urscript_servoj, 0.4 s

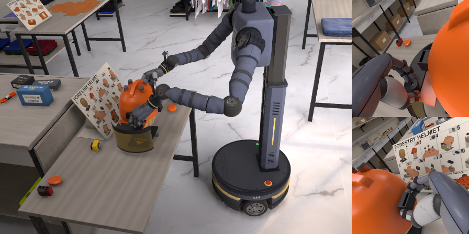R joints 38 13 -53 93 11 -40 102, 609 109 225, 21 88 -43, 97 -24 0, 29, tips 16 25 124, 25 69 125, 8 69 125, -10 43 56, -22 42 51. L joints 33 55 -28 93 39 -60 50, 629 407 197, 20 -16 -97, -91 -40 -13, 25, tips 17 -27 124, 24 -67 125, 7 -67 125, -10 -40 63, -21 -40 57. Torso joints 735. Base. Camera 340 1726 1163, 6 -81 -58, -100 -2 -9
servoj([0.6587, 0.2258, -0.9167, 1.6205, 0.1939, -0.6930, 1.7804]) # right
rq_move(177) # right
set_thumb([0.016, 0.025, 0.124]) # right
set_index([0.025, 0.069, 0.125]) # right
set_middle([0.008, 0.069, 0.125]) # right
set_ring([-0.010, 0.043, 0.056]) # right
set_little([-0.022, 0.042, 0.051]) # right
servoj([0.5803, 0.9582, -0.4893, 1.6222, 0.6727, -1.0550, 0.8755]) # left
rq_move(188) # left
set_thumb([0.017, -0.027, 0.124]) # left
set_index([0.024, -0.067, 0.125]) # left
set_middle([0.007, -0.067, 0.125]) # left
set_ring([-0.010, -0.040, 0.063]) # left
set_little([-0.021, -0.040, 0.057]) # left
set_torso([0.735])
set_base([0.000, 0.000, 0.0000])

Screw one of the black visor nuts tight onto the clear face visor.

servoj([0.6581, 0.2244, -0.9170, 1.6228, 0.1913, -0.6959, 1.7810]) # right
rq_move(217) # right
set_thumb([0.021, 0.069, 0.103]) # right
set_index([0.021, 0.044, 0.116]) # right
set_middle([0.006, 0.047, 0.116]) # right
set_ring([-0.011, 0.043, 0.056]) # right
servoj([0.6579, 0.7363, -0.5226, 1.6349, 0.1798, -1.5553, 1.4376]) # left
rq_move(196) # left
set_thumb([0.015, -0.027, 0.124]) # left
set_index([0.024, -0.066, 0.125]) # left
set_middle([0.007, -0.062, 0.125]) # left
set_ring([-0.010, -0.040, 0.066]) # left
set_little([-0.021, -0.039, 0.060]) # left
set_base([0.000, 0.000, -0.0001])
